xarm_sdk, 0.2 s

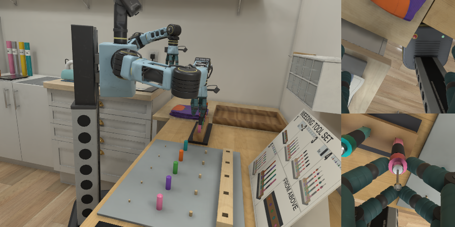R 403 -172 146, 0 0 -100, -11 -99 0, 14, tips 19 -15 130, 19 15 131, -19 7 128, -19 -7 128. L 364 268 299, 0 0 -100, 0 -100 0, 112, tips 19 66 131, 19 -66 131, -19 -66 131, -19 66 131. Base. Camera 39 -1192 466, 22 93 -29, 98 -21 6
right.set_servo_cartesian([403.3, -171.7, 146.4, 179.8, 0.1, -6.4])
right.set_gripper_position(107)
right.move_thumb(18.6, -15.4, 130.4)
right.move_index(18.6, 14.9, 130.8)
right.move_middle(-18.6, 7.2, 127.8)
right.move_ring(-18.6, -6.8, 127.9)
left.set_servo_cartesian([363.6, 268.0, 298.9, 179.9, 0.1, 0.0])
left.set_gripper_position(850)
left.move_thumb(18.6, 66.1, 131.0)
left.move_index(18.6, -66.1, 131.0)
left.move_middle(-18.6, -66.1, 131.0)
left.move_ring(-18.6, 66.1, 131.0)
base.move(0.0, 0.0, 0.0)

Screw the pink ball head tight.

right.set_servo_cartesian([402.9, -171.2, 147.0, 179.8, 0.1, -9.3])
right.set_gripper_position(126)
right.move_thumb(18.6, -17.4, 130.5)
right.move_index(18.6, 17.0, 130.8)
right.move_middle(-18.6, 9.2, 127.9)
right.move_ring(-18.6, -8.8, 127.9)
left.set_servo_cartesian([363.4, 267.9, 298.9, 180.0, 0.2, 0.0])
